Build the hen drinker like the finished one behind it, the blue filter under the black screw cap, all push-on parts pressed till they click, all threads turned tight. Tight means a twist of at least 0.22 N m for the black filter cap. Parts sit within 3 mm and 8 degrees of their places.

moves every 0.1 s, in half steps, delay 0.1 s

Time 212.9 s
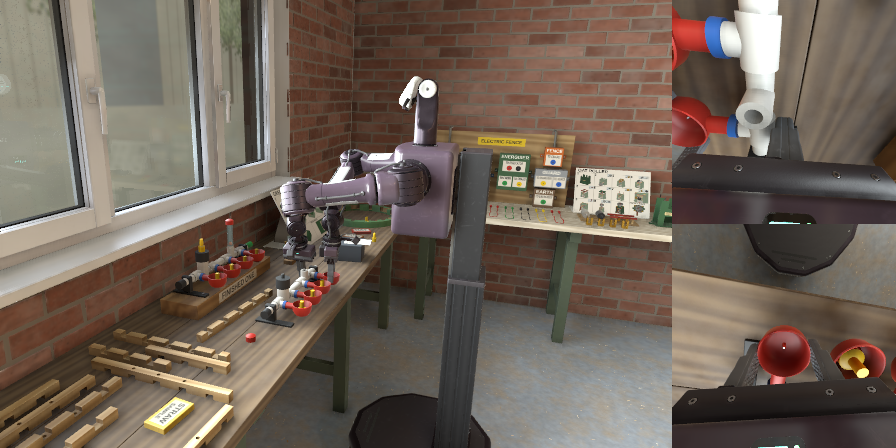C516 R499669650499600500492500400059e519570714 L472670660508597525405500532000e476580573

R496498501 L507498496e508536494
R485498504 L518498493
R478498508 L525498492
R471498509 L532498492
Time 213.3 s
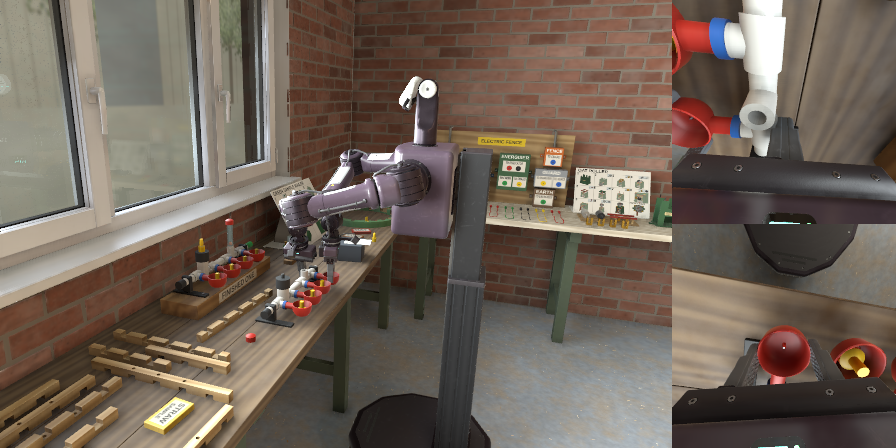C516 R498669650500600500493500400059e519570714 L472670659507597525405499532000e477585571

R469498510 L535498492
hold
R472500510
L538500492
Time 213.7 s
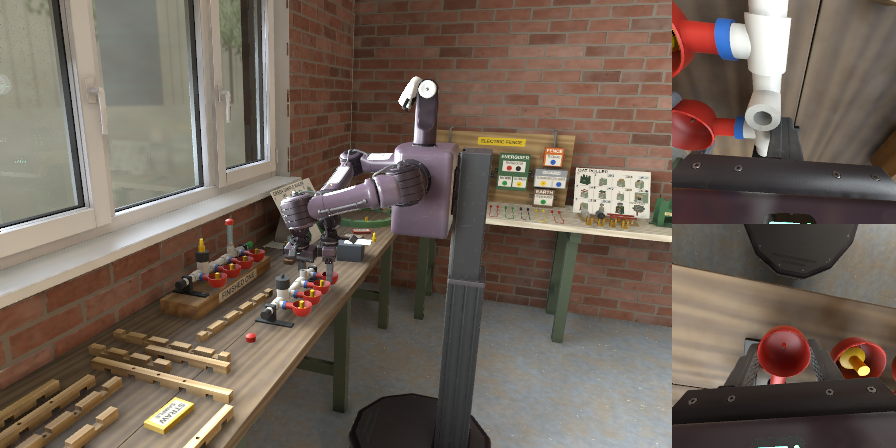C516 R497669650502600499494500400059e519570714 L472670659505597526405496531000e477585570

hold
hold
R485498504 L520498496
R496498501502504506515 L507498499
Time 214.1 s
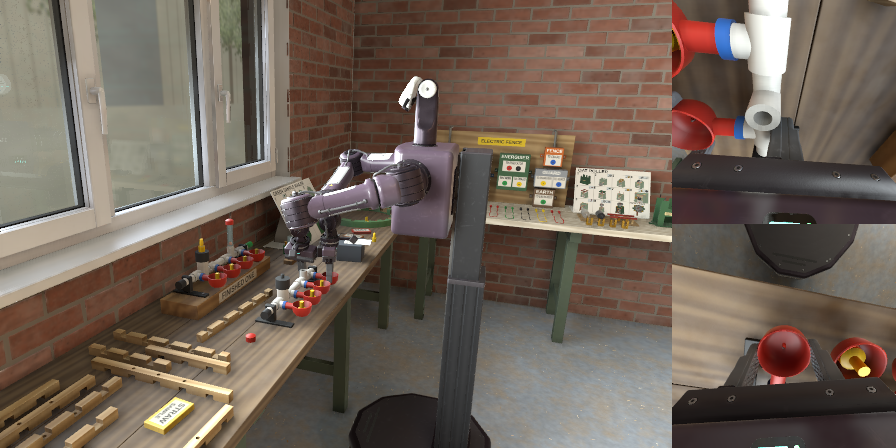C516 R497669650502600500494500400059e519570714 L472670659505597526405496531000e477585570

R498498501 L504498499
R498498501501502504500
L506498498
hold
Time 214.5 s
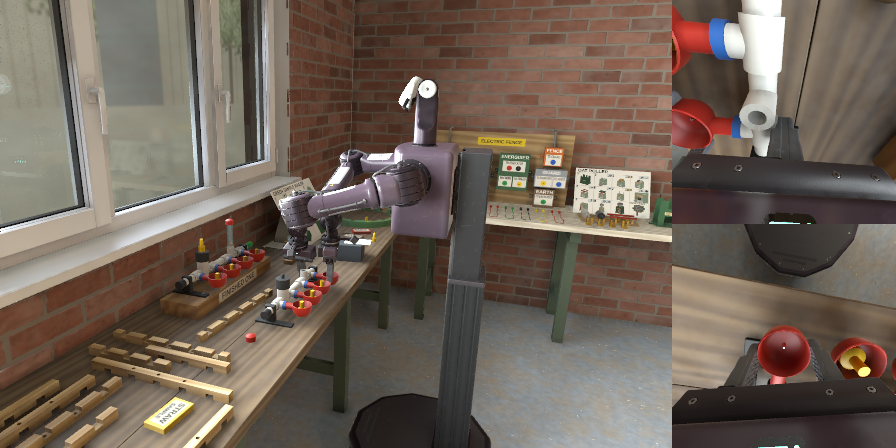C516 R497669650500600500493500400063e519571714 L472670659508597525405499532000e477585571

hold
L504498499
L496488501
L488472502
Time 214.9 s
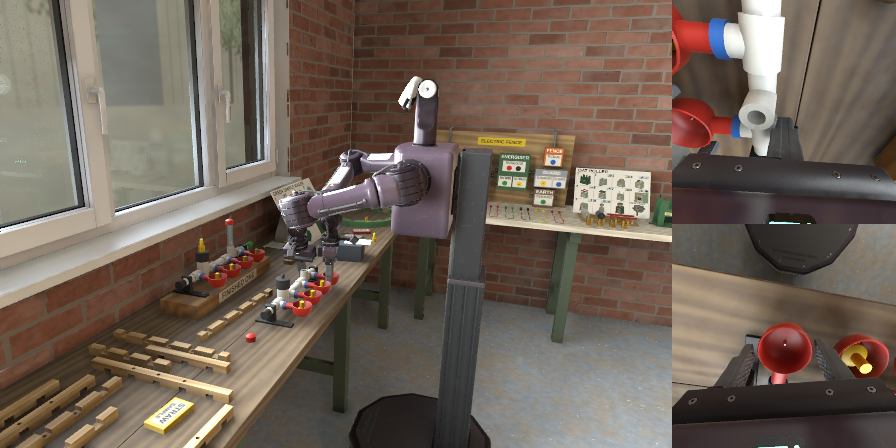C516 R497669650499600500493500400074e519571714 L472670659508597525405500532000e477585571

L489448493498500501500
R500494500 L492428478496500501500
R496468508 L491406458494500502500e488428476
R487438522500500500470 L486394439493500504500e489396462
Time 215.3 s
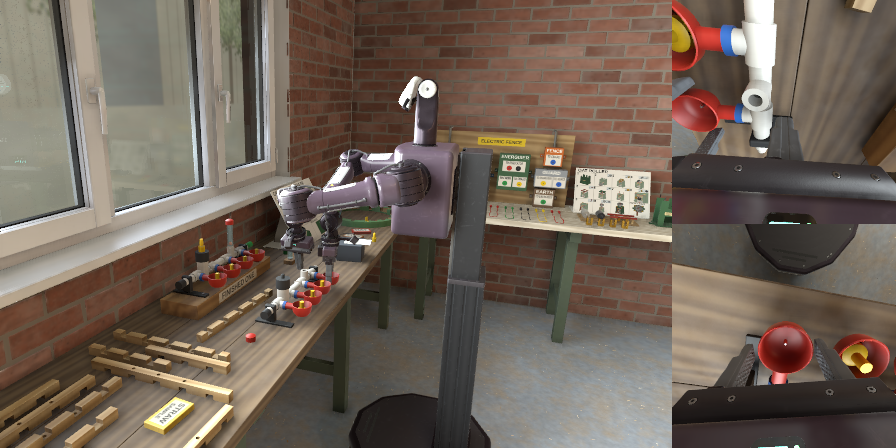C516 R497668651499600500493500400074e519570714 L469660657508597523405500532000e476580569

R468424550 L481406414490500503500e501384445
R450424581e532428541 L477428391488500502500e515390430
R440432597e535428539 L474456378491500502500e526422421
R434444602e533440527 L472480370491500502500e528464412
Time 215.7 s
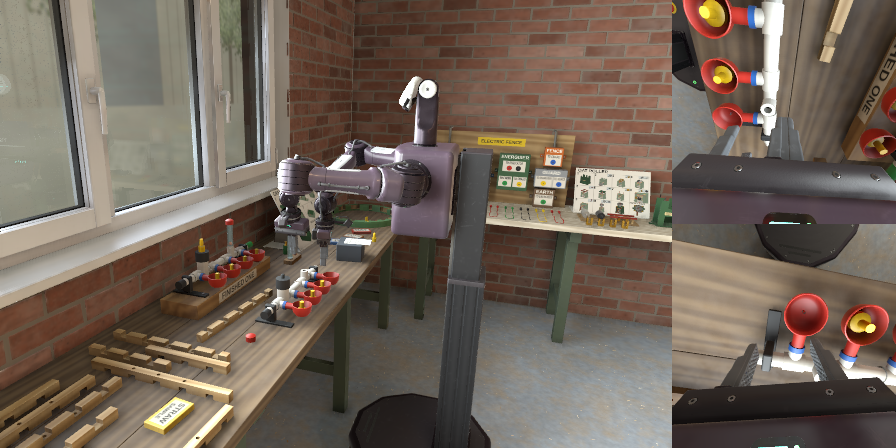C516 R490654662499600500493500400056e524559721 L465640639505598517405499532000e476556557

R431464607e524456516 L470494364491500502500e532490413
R426480611e515478508 L468500365491500502500e537484420
R426492614e503496500 L470500367491500502500e541484427
R428494614500500500500e491502492 L469502369491500502500e542496434
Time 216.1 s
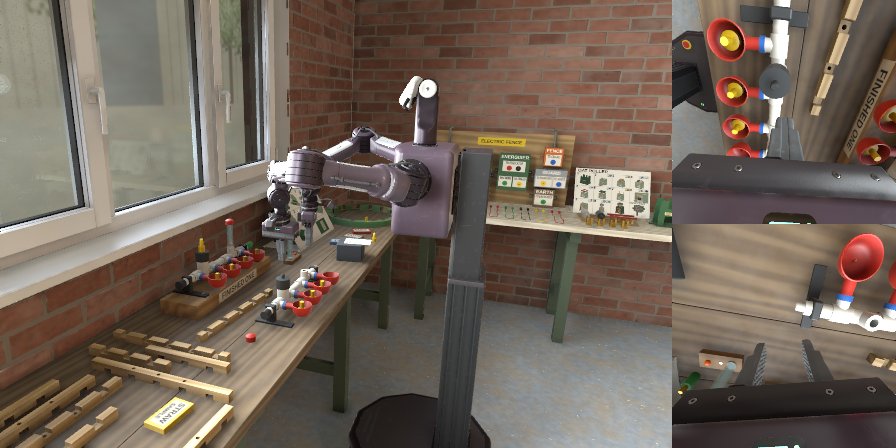C516 R474645686499600500493500400044e531549726 L457638609503599511405499532000e484550536

R433494608e482506481 L472518372491500502500e537512441
R438496598 L473536377491500502500e531520453
R454498572 L477558394490500503500
R472498547 L482572416491500505500
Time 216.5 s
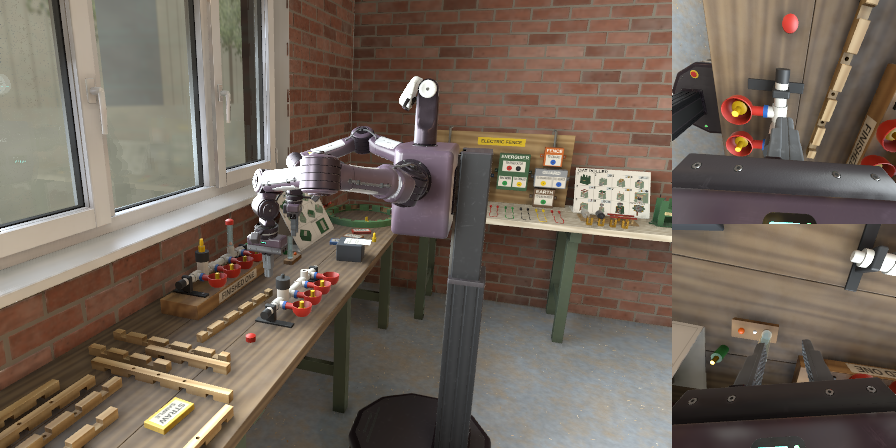C516 R459644710500600499493499400044e529549724 L450642581502600505405500532000e493552522

R488498523 L491564448494500502500
L495544473496500501500
L499522490
hold
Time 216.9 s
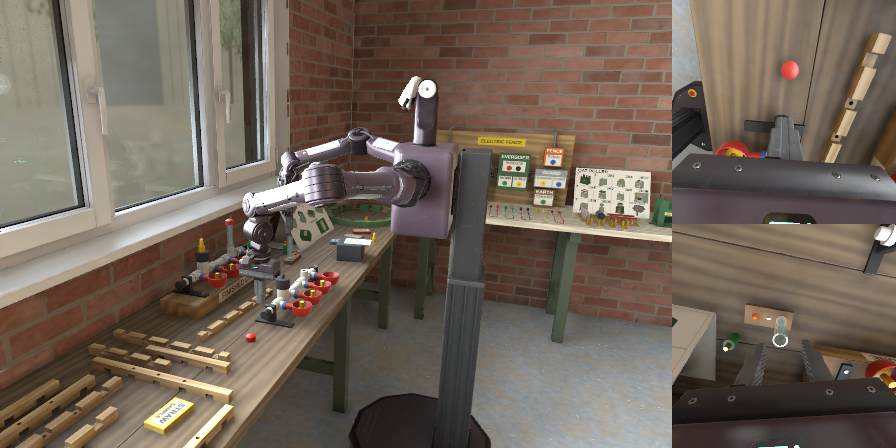C516 R454644716500600500493500400044e527550722 L447656568501600501405500532000e495557519

hold
hold
L503498500
R504500502
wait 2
R504500502
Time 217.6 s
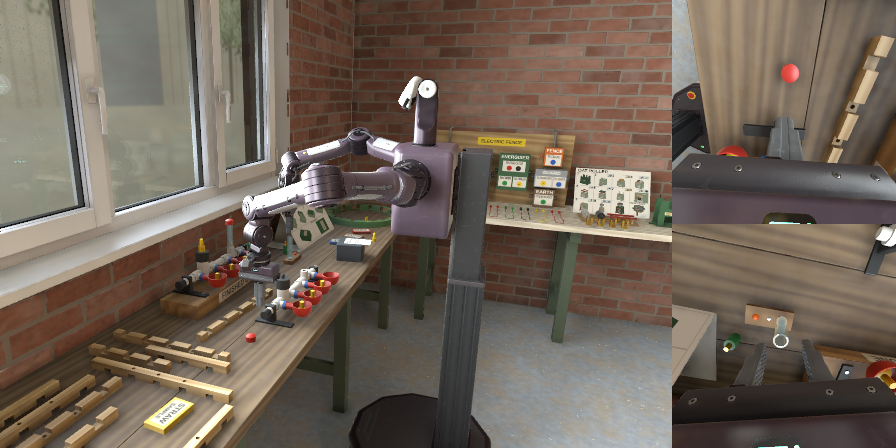C516 R455644716499600500493500400044e527550722 L447657567500600500405500532000e494557519

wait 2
R504524505
R504550507
R502554506
R503542503500500500460
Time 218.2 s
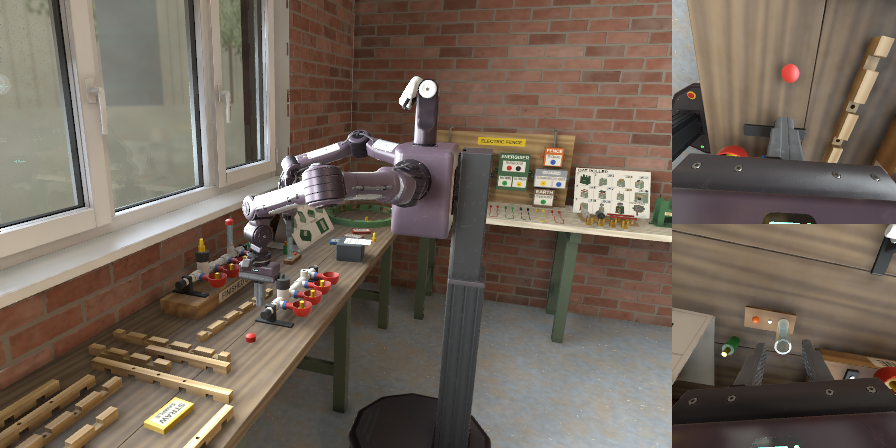C516 R455650717500600500493500400044e526554722 L447657567500600500405500532000e494557519

R503524500500500500460
R504508499500500500460
hold
R504498502500500500467
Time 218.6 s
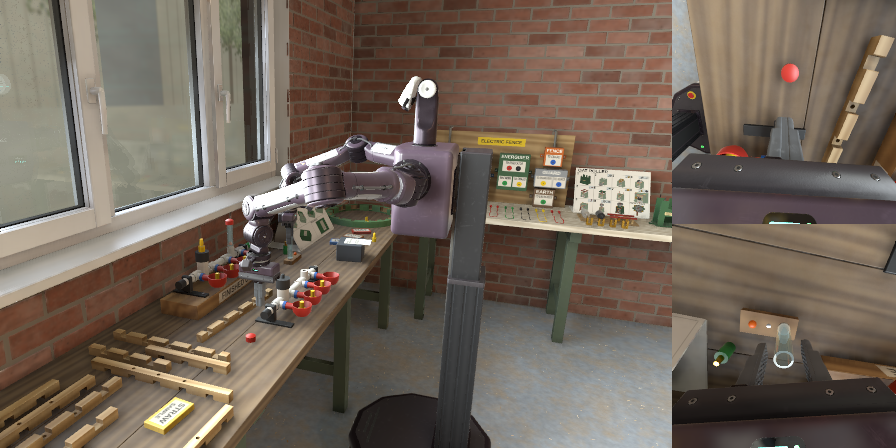C516 R455656717500600500493500400034e525558721 L447657567500600500405500532000e494557519

hold
hold
hold
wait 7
R504470502
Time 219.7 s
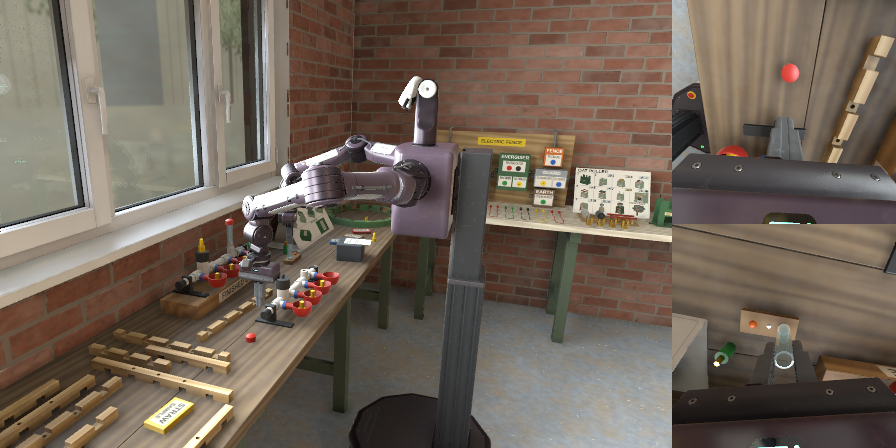C516 R455656717500600500493500400021e525558721 L447657567500600500405500532000e494557519

R505440496
R513428471500498500500
R521430441500494500500
R526430421500490500500
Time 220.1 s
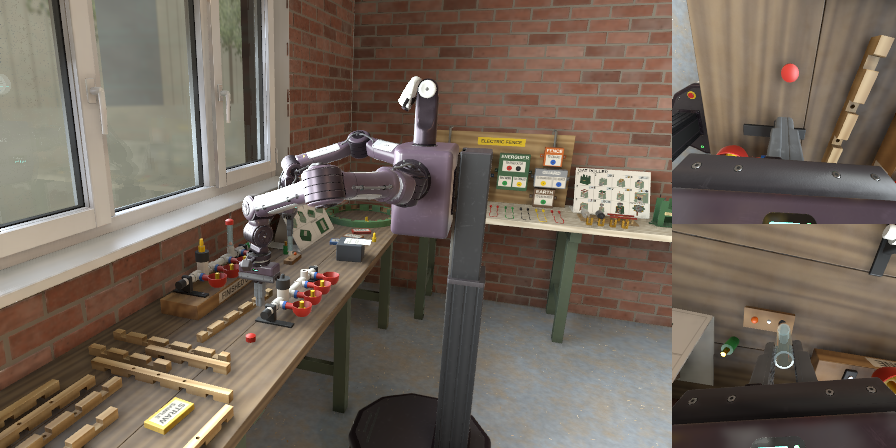C516 R455646715500600500494500400021e527552723 L447657567500600500405500532000e494557519

R530434410499488498500e500454482
R532448401499488498500e495452473
R534464391500488500500e490466469
R534482388500488500500e485474463
